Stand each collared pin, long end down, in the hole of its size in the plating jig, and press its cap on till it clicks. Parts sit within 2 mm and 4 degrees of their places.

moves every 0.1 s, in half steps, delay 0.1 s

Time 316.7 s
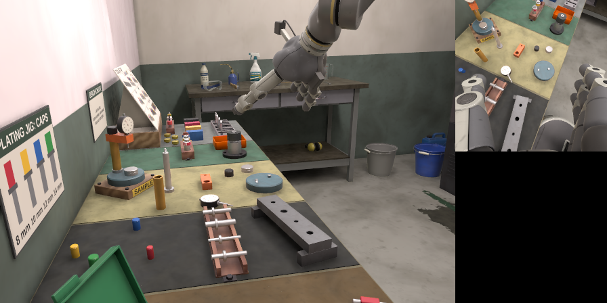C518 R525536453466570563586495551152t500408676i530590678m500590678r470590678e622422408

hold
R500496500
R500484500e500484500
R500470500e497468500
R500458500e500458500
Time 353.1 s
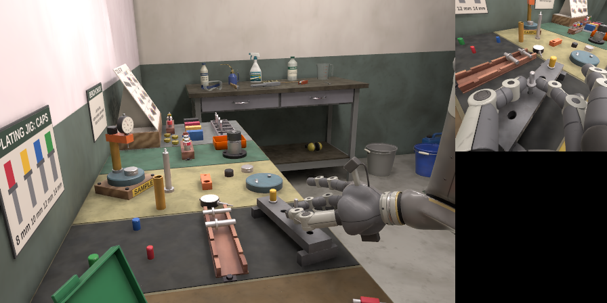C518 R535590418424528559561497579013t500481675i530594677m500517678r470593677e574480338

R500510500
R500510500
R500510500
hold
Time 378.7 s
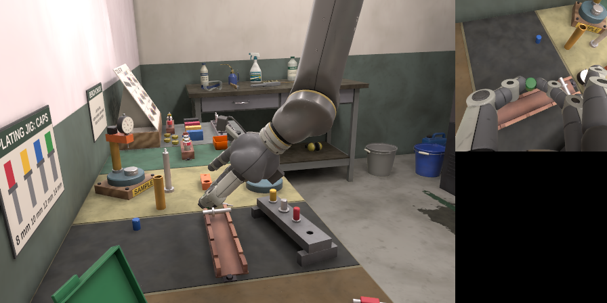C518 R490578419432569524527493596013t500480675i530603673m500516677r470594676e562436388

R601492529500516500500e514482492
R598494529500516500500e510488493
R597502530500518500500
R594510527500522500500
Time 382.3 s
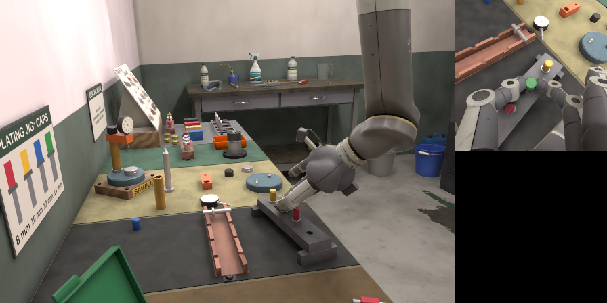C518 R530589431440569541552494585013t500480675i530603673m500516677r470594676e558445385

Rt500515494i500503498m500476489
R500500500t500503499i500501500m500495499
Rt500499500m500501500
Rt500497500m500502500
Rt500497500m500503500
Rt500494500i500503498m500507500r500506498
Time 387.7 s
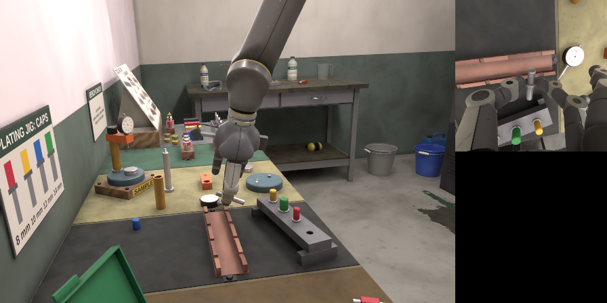C518 R497585437477596513503487599016t500479675i530602673m500518678r470602673e560435414

R549480465502512531500i500496502r500496502
R549482462502512531500i500496501r500496502
R551484461503514533500i500498501r500496502
R552486462503514533500i500498501m500463480
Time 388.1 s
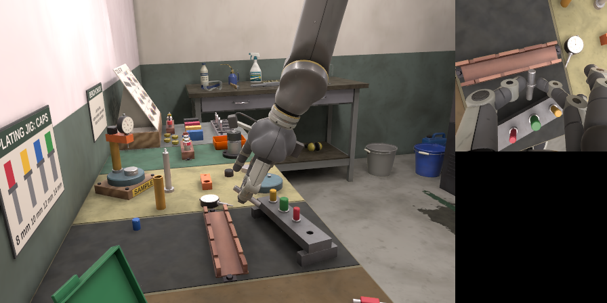C518 R508581430456588517517490598016t500479675i530596676m500518678r470597675e566427405

R552488462505514531500
R549492462507514531500
R548494461509514533500
R548496461509514533500
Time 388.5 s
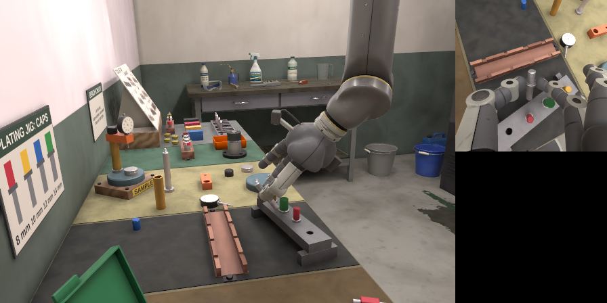C518 R518578422440576524528492596016t500479675i530596676m500518677r470595676e567428392

R547498462510514531500e485564408
R544502465512514530500e491576396
R539506463512514530500
R537508466512514530500
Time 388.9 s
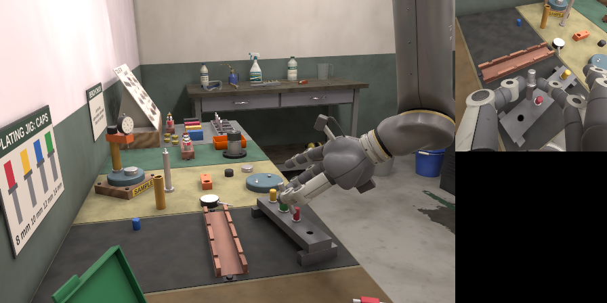C518 R530577414426556538542493591016t500479675i530596676m500518677r470595676e564440373

R534510469515516530500
R531514471515516530500
R525518474515516530500
R519520479516516529500
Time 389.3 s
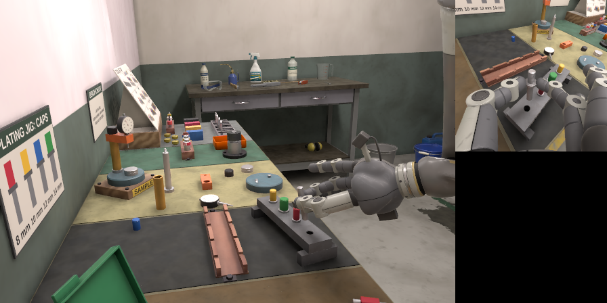C518 R537578408421534551553495585016t500479675i530596676m500518677r470595676e568459350

R515524486513512520500e530582447
R512524492508508514500e519562468
R506516497505504509500e512536481
R501504499503502503500e504510493
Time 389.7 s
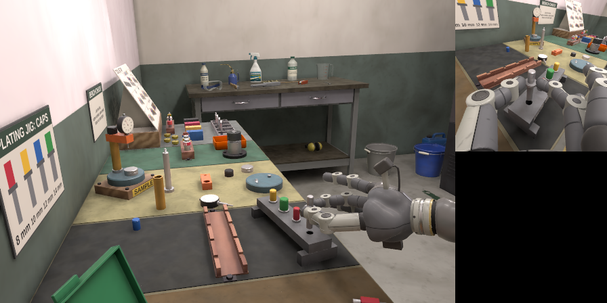C518 R540583405422517560560497580016t500479675i530596676m500518677r470595676e575476337

Re499498501
R500500500
R500502500
R500504500497500500500
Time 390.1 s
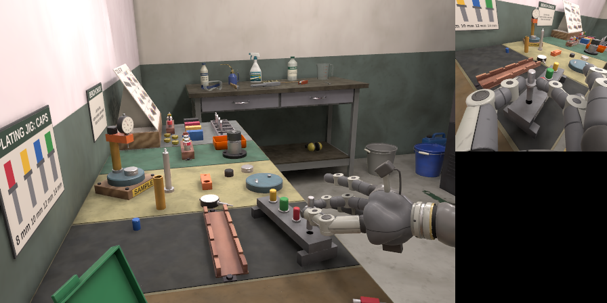C518 R540583405422516560561496579016t500479675i530596676m500518677r470595676e576478337

R501508501496500498500
R500510503497500497500
R499510501
R500510500
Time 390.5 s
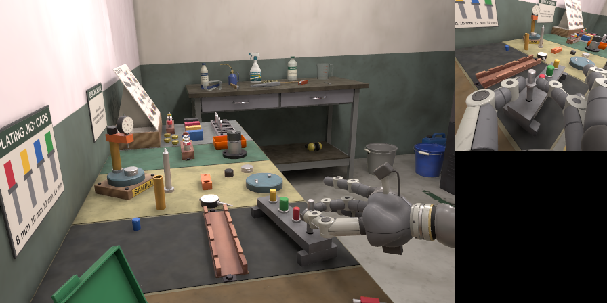C518 R540585405422518560561497579016t500479675i530596676m500518677r470595676e575479337

R501512499
R500512500
R500510500
R500510500
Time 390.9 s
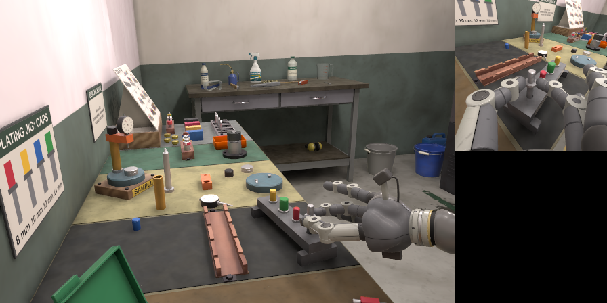C518 R540587405422518560561497579016t500479675i530596676m500518677r470595676e575481337

R500510500
R500510500e493510507
R501510501e493510507
R500512503e499512501
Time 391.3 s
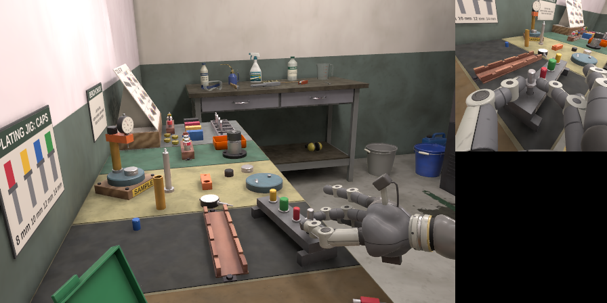C518 R540590405422518560561497579016t500479675i530596676m500518677r470595676e575483337

R500510500
R500508500
R500508500
R500506500
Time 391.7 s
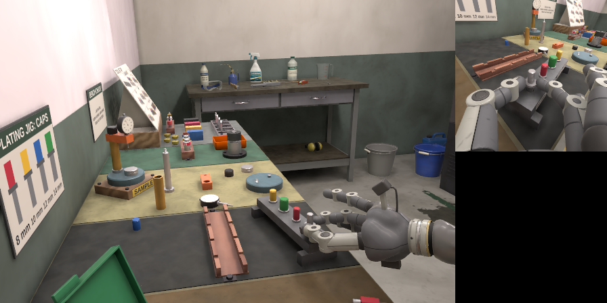C518 R540592405422519560561497579016t500479675i530596676m500518677r470595676e574486337

R500502500
hold
hold
Rt500513495m500480492
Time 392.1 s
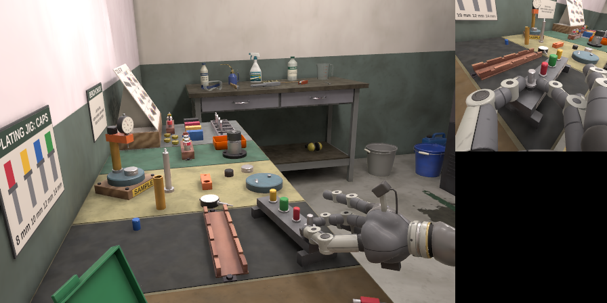C518 R540593405422519560561497579016t500479675i530596676m500518677r470595676e575487337

R500498500t500501500m500499500
Rt500498500m500501500
Rt500497500m500502500
Rt500496499m500503499
